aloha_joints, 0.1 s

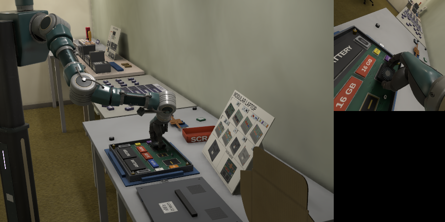R joints -32 45 42 70 92 -87 -105, 207 -555 40, 1 1 -100, 56 83 1, 50, tips 15 13 124, 23 78 125, 6 78 125, -10 43 56, -22 42 51. Torso joints 812. Base. Camera -1224 -1693 704, 77 58 -28, 59 -80 -4
[-0.563, 0.788, 0.740, 1.220, 1.600, -1.518, -1.835, 0.53, 0.015, 0.013, 0.124, 0.023, 0.078, 0.125, 0.006, 0.078, 0.125, -0.010, 0.043, 0.056, -0.022, 0.042, 0.051, 0.812, 0.000, 0.000, 0.000]

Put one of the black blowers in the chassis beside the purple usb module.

[-0.561, 0.787, 0.737, 1.216, 1.599, -1.518, -1.840, 0.37, 0.016, 0.021, 0.124, 0.023, 0.073, 0.125, 0.006, 0.074, 0.124, -0.010, 0.043, 0.056, -0.021, 0.041, 0.051, 0.812, 0.000, 0.000, 0.000]
